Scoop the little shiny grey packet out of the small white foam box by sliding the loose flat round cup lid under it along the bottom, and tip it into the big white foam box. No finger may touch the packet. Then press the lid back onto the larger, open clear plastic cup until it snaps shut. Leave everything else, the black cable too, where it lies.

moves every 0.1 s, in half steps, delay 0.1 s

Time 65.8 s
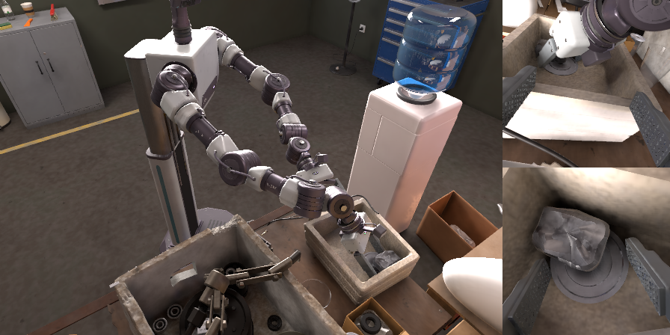C541 R586710386556578472455500411081e488658435 L558689419537524410408500462104e519656544

hold
R502498505
hold
hold
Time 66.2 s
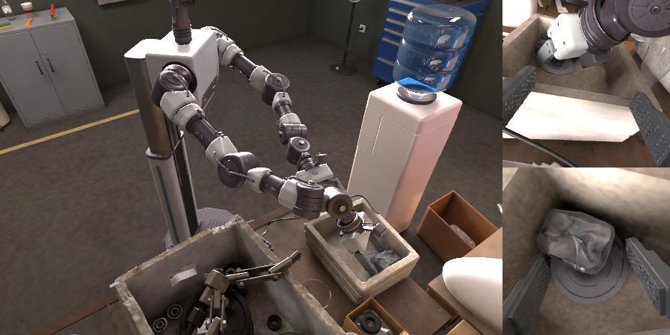C541 R588710387558576471456500410081e487660435 L558689419537524410408500462104e519656544

R497498503499500498500
hold
hold
hold
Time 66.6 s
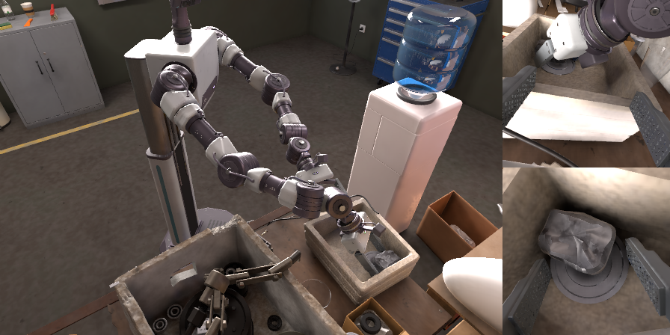C541 R588710387558576471456500410081e487660435 L558689419537524410407500462104e519656544

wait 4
L495502502
R496496502 L494494505
R495490502 L490476511
R491484504499500498500 L486456522
R487476506 L482436543503500501500
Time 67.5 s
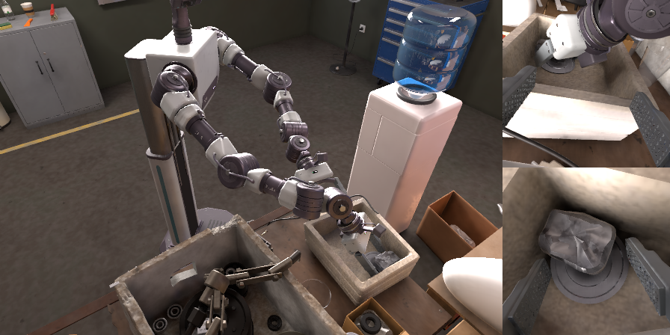C541 R587709386558576471456500410081e486661435 L557686420536526410407500462104e523653547

R485470507 L480428562505498502500
R488462508 L477426581511496504500
R488462508 L475432590514496507500
R489462505 L477438594517494508500
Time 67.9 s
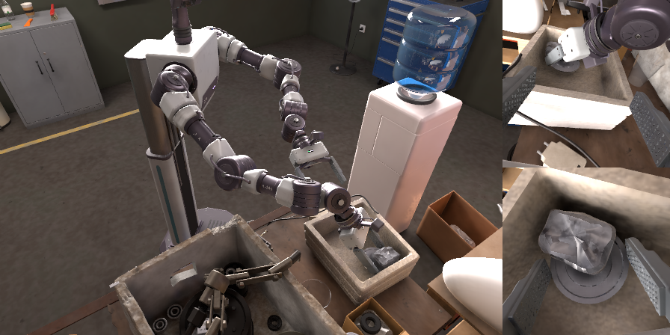C541 R586704387559576471456500410081e485661434 L553675432537531412408500461104e531646557

R488466503 L479446589516494506500
R490472502 L483458569511494506500
R493482503 L487472550509496505500
R495490504 L494486525
